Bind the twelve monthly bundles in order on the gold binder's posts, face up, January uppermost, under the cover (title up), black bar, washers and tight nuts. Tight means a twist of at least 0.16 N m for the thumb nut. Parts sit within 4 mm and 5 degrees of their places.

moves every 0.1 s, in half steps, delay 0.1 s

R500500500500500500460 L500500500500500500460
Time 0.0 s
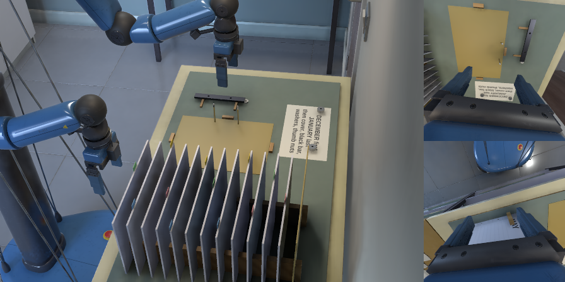C543 R417770507500600500530500595094e339730512 L498752590500600500530500595094e423717605

R506488499501496496460 L506498513498506498460
R514472498499488490460 L516498532493516493460
R525456497498480486500 L524498548489524490500
R533444496498474482460 L528498558487528488500
R539434493499470480460 L528496558490528486460
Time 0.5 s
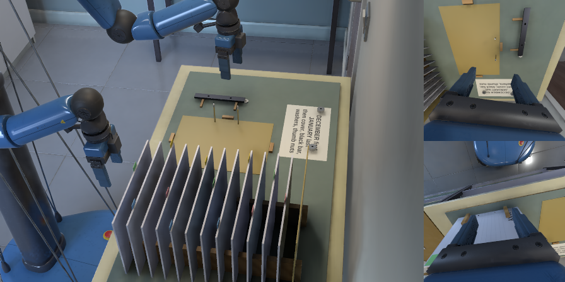C543 R421763506508600500519499598068e340730512 L501752597505600494543504590071e423717608

R545430492497470477461 L523498552492526487466
R547430492497470477500 L516498532493518491500
R549432493497470477500 L506498513
R547440492497474479500
R541450493496478483500
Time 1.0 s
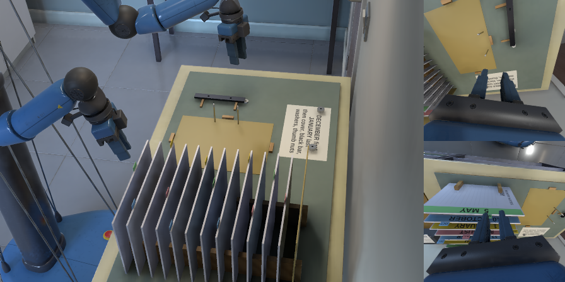C543 R434744504529596503491500600022e348730511 L506751607511598486558505582030e423717614

R527468496497486490500
hold
R502498500500500498500
hold
hold
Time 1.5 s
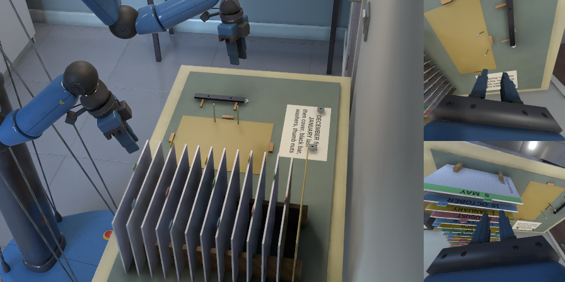C543 R439739503535594504482502598022e353729510 L506751607511598486557505582030e423717614

B501496504
B504485514
B509471527
B514458539
B517449547
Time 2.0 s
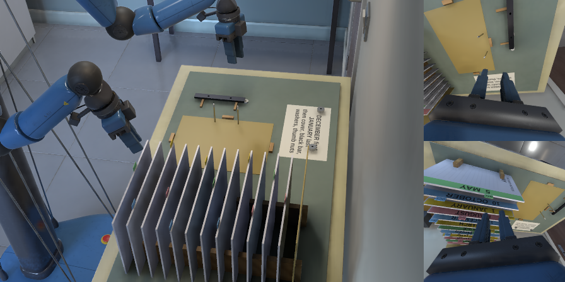C543 R442738502535594505477503597022e355729504 L503751609512598486552505585030e421717611

B518445551
B518446550
B517451546
R501498510 B514460539
B509473528
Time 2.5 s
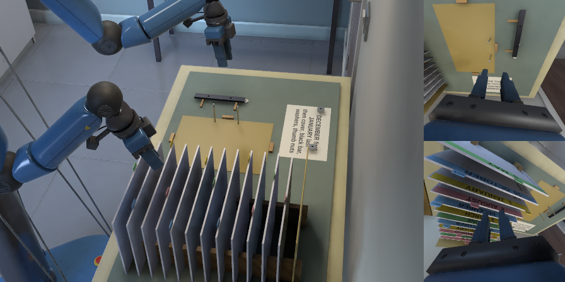C543 R456739488533594513458502591022e371729474 L495751605514599490535504594030e413717592

B504487514
hold
hold
hold
hold
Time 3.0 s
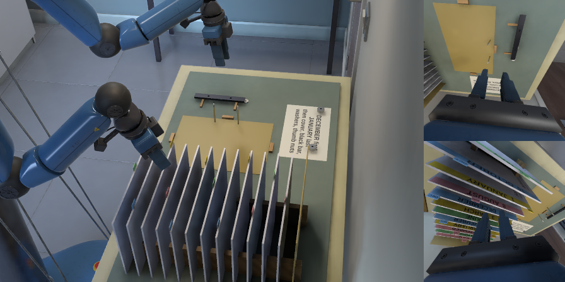C543 R457739489532594514456502590022e373729471 L494751607514598490532505594030e412717591

hold
R503502494500498500500 L504500499500502500500 B500500500
R506498499500490498500 L510500517497510495500
R509496507503480496500 L515498540493518491500
R515494510503472496500 L518498559491526489500
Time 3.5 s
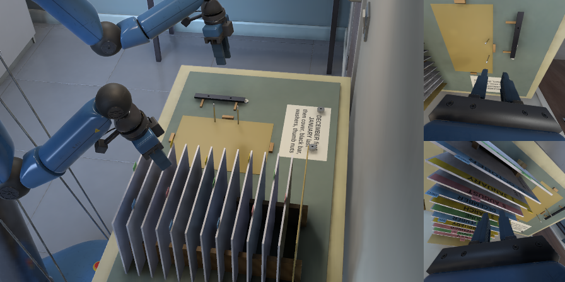C543 R459739489533593516451502587022e374729472 L495751609516598487538506592030e413717592

R519494509503466494500 L519498567492532485500
R524496505503464492500 L517496571492534483500
R526498503503462492500 L512494572492532483500
R526498502503462494500 L507494570493532481500
R526498502503464494500 L503494565493532481500
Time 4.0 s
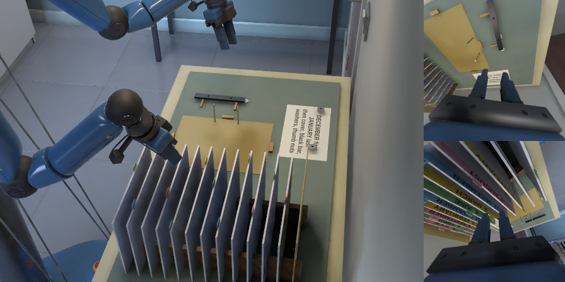C543 R464738491530591529425504566022e379729471 L500750628524593474564505577030e416711604

R524502501503464494500 L500494557492528483500
R522504501503462492500 L500494546494522485500
R520506501501462492500 L499496524497512492500
R516510498499466494500 L499498506
R512516498499470496500
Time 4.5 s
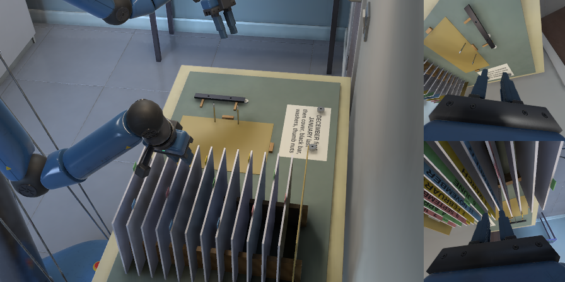C543 R471739491523589540407508536022e387727470 L500749640529588463578500562030e418705614

R507520495498476498500
R503524494496486499500
R499528494492496501500
R497522495
R498512498496500499500
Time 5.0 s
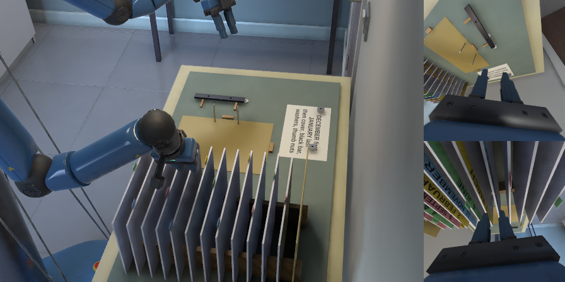C543 R472746490518590540403510522022e389726469 L500749640529588464578500563030e418705614

hold
R500502498
hold
hold
R496524497494502501500
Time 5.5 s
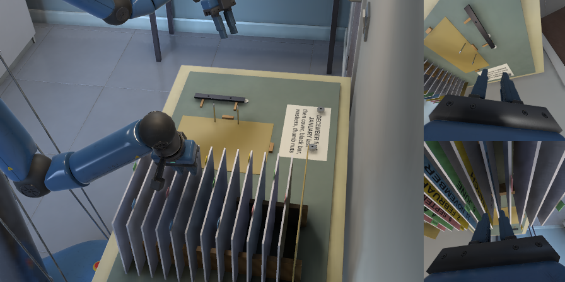C543 R472747489518590539403510521022e389727469 L500749640529588464578500563030e418705614

R493548493488502502500
R493562489483500504500
R496562483484500502500
R496548485488500502500
R497530492492500501500
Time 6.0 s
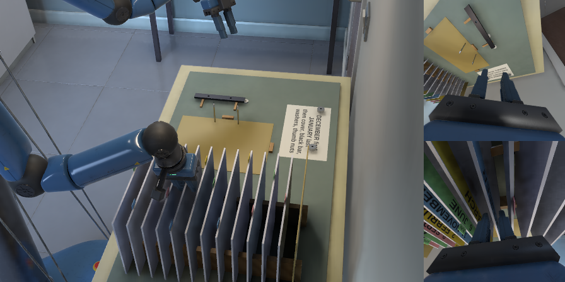C543 R471761486516595527403510521022e385727470 L500749640529588464578500563030e418705614

R499514496
hold
hold
R500498500500500500478
hold
hold
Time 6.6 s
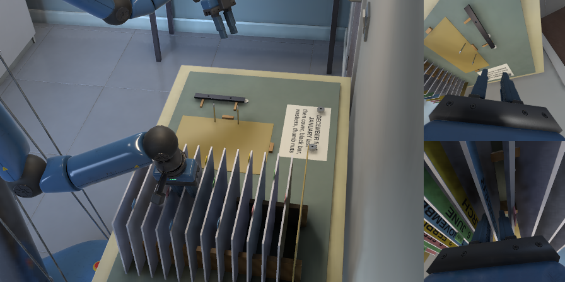C543 R471763486516596525403511520022e384728470 L500749640529588464578500563030e418705614

hold
hold
hold
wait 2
R501478504
R503454508502500500500
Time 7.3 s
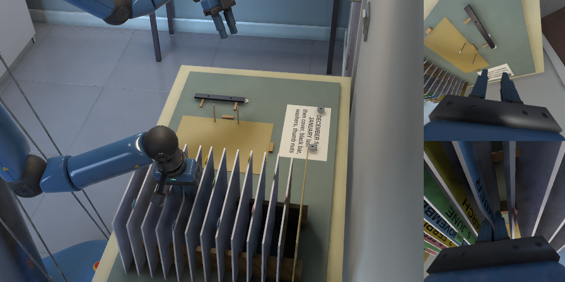C543 R471763486516596525403511520008e384728470 L500749640529588464578500563030e418705614

R503432521508500499500
R506420533514500498500
R509412550521500495500
R513412564525500495500
R518416573528506500500
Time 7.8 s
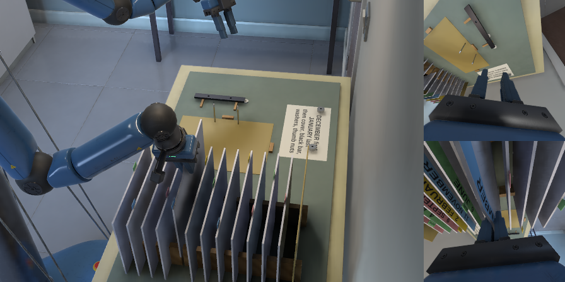C543 R473743495518591537403510522008e392726471 L500749640529588464578500563030e418705614

R521420580529512506500
R529426583529518512500
R537432584526522514500
R546440581522526513500
R554446580520530515500
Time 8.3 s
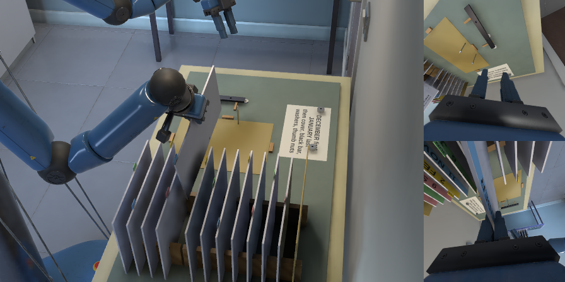C543 R480724515518582555407497536008e403721475 L500749640529588464578500563030e418705614

R556454578518532515500
R554464576515534512500
R546474577512534514500
R534482577512532516500
R524492576512532516500
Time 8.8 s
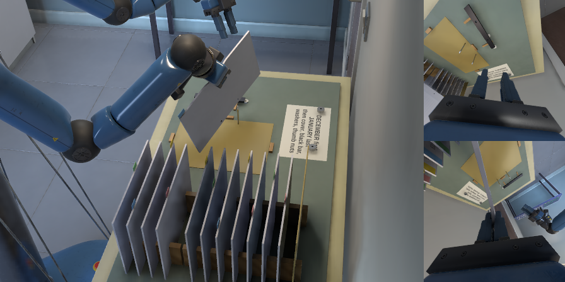C543 R494713537525576560423478560008e415713484 L500749640529589464578500563030e418705614

R516500573512534516500
R509508570510534515500
R501516569510532515500
R495524566512532518500
R492530561512532518500
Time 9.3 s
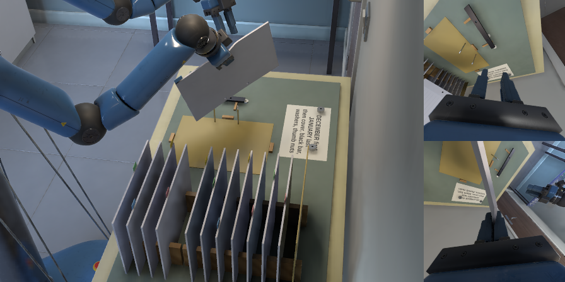C543 R498714557531574560449460576008e416710494 L500749640529588464578500563030e418705614

R490536557512532518500
R489540553512530518500
R488546547512530518500
R488548541514530518500
R489552537516530518500
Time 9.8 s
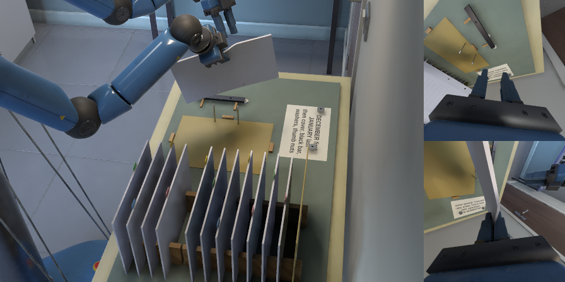C543 R496725573536574557482445582008e412711500 L500749640529588464578500563030e418705614

R490554531518530517500
R493558523520528517500
R498558518522524515500
R500554514521514507500
R501552510518504498500
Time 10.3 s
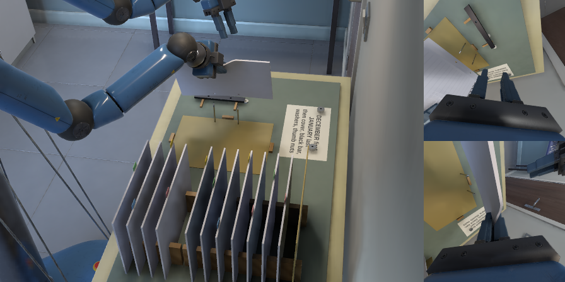C543 R494742582541569560514430570008e406714500 L500749640529588464578500563030e418705614

R500540500512500498500
R495530489506498499500
R492522473
R490520458498500500500
R490520452496500501500
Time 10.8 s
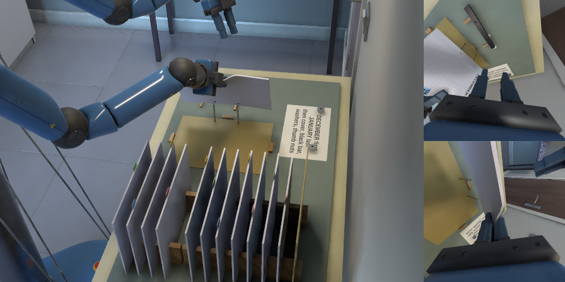C543 R493751580541564565514425565008e403717497 L500749640529588464578500563030e418705614

R492524456492500501500
R493524463492500501500
R494522471492502501500
R498514484
R501502496498500500500
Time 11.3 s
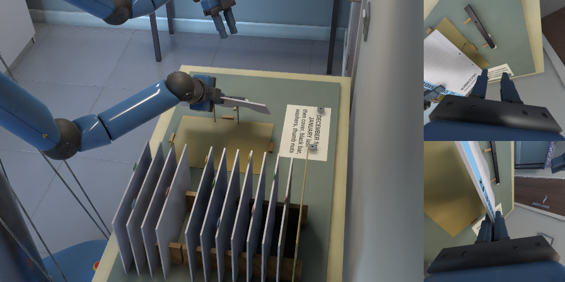C543 R491758569540569561515430570008e399720492 L500749640529588464578500563030e418705614

hold
R500498500
hold
R498500500
hold
hold
